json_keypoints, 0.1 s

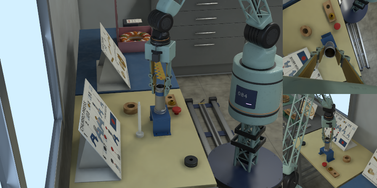R 660 -203 1050, -1 0 -100, -24 97 0, 48. Base. Camera 2008 784 1993, -67 -55 -50, -63 78 -2
{"arm": {"points": [661.3, -203.2, 1169.8, 668.7, -235.7, 1049.6, 652.3, -170.1, 1049.9]}, "base": [0.0, 0.0, 0.000]}

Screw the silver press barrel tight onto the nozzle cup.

{"arm": {"points": [661.1, -202.5, 1169.8, 657.4, -231.8, 1050.0, 663.6, -174.2, 1049.7]}, "base": [0.1, 0.1, 0.000]}
